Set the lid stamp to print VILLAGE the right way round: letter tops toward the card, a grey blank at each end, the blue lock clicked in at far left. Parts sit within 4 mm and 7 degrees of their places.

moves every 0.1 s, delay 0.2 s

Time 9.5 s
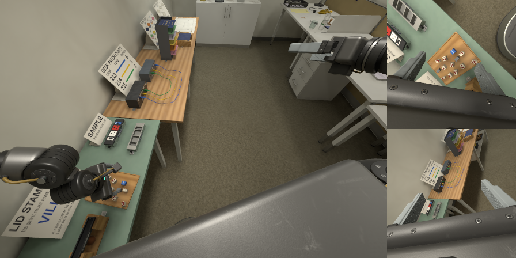C554 R578553356454536581587537532110e651525252 L419654301497591540535539415089e364561277

L465516511504482500500e488510481
L461524511503479498500e485515475
L460531510502478496500
L459538511501478495500
L459542511500478494500
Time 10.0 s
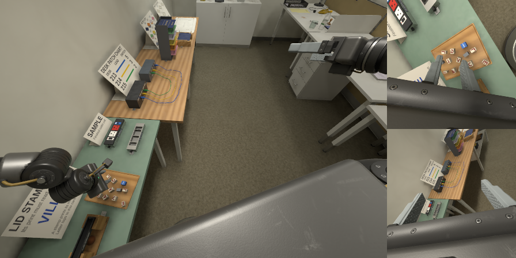C554 R578553356454536581587537533110e651525252 L405661306487590542556542429034e359564269

L459545511500477493500
L461546510498478492500
L464544508494479490500
L467541506489480487500
L474535504483483484500
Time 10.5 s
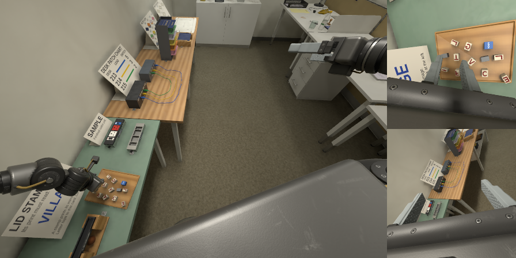C554 R578553356454536581587537533110e651525252 L384683311481592535584534457034e356576260

L481527501480487485500
L490518499484491489500
L496511499490495493500
L499506499495498497500
hold
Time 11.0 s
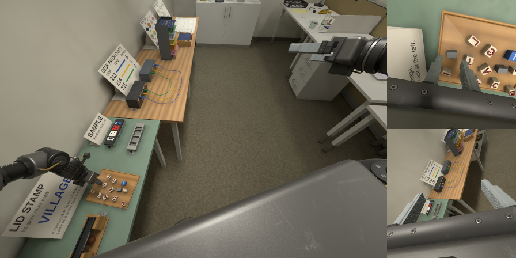C554 R578553356455536581587537532110e652525252 L372699313497600505597504477034e365585268

L499501499
hold
hold
hold
L501504500500492500500
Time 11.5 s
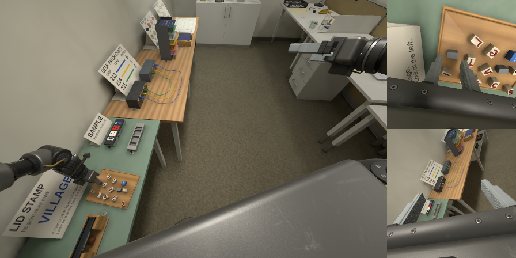C554 R578553356455536581587537533110e651526252 L371701313500600500598500479034e367587270

L501509500500485499500
L501511500500488500500
L501510500
L501509500
L500508500500500500483
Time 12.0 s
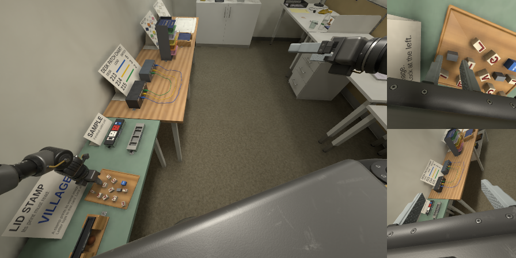C554 R578553356454536581587537533110e651525252 L371704313500600500600500492034e369590270

L500505500
L500502500
hold
hold
hold
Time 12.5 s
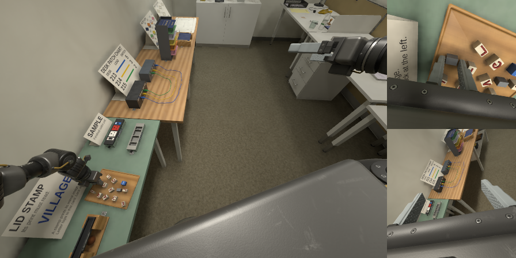C554 R578553356454536581587537532110e651525252 L371707313500600500600500493021e371592271

hold
L500498500
L500495500
L499488500501500500500
L499481498504500502500
L500474495510500507500e471476476
L501468490517500511500
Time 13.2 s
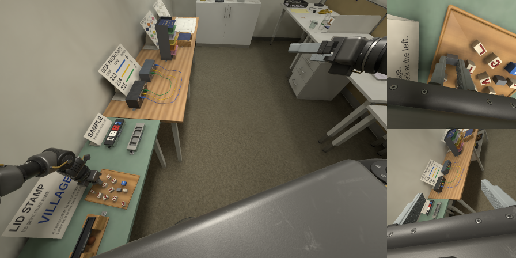C554 R578553356454536581587537532110e651525252 L372705313500600501600500493021e369590270

L504464482521500513500
L507462474521500513500
L510465467515500511500
L511469462508500508500
L513478461502500505500
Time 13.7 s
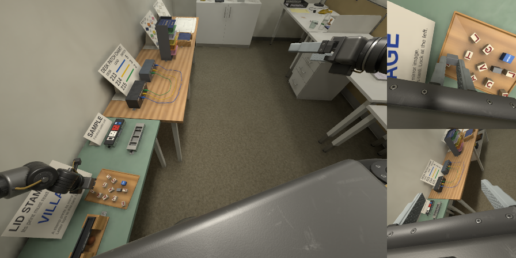C554 R578553356454536581587537533110e651525252 L373688306482594528598520496021e353579252

L513487460499500503500e494496482
L514495458498500502500e497499487
L514500458496500501500
L516502458490500495500
L516503460484500488500
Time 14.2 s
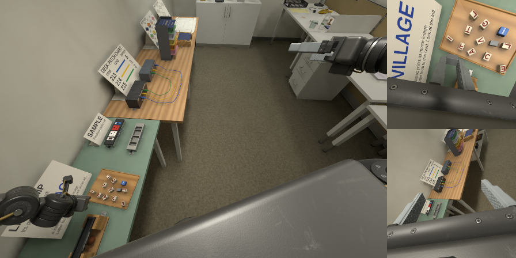C554 R578553356454536581587537533110e651525252 L379678286474590534596529497021e348576239

L515503466480500484500
L513502473479500482500
L509500483484500486500
L505500491490499491500
hold
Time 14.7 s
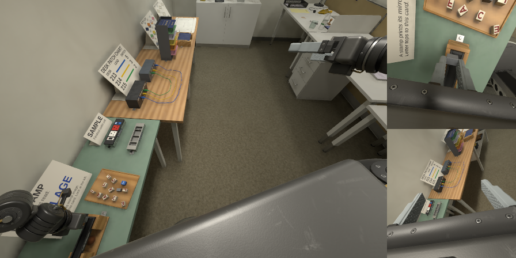C554 R578553356455536581587537532110e651525252 L387679267492599509599509492021e346573237

L500500499
hold
hold
hold
L500507502
L500513503500501500500
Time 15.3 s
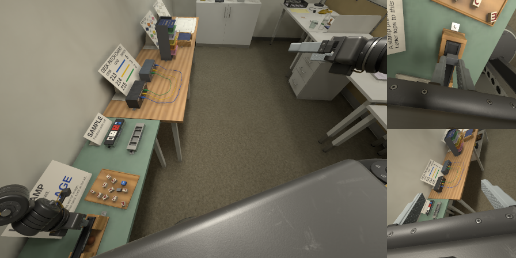C554 R578553356454536581587537532110e651525252 L388679265500600500600500492021e346572237

L500515504
L500513504
L500511503
L500508501
L500506501
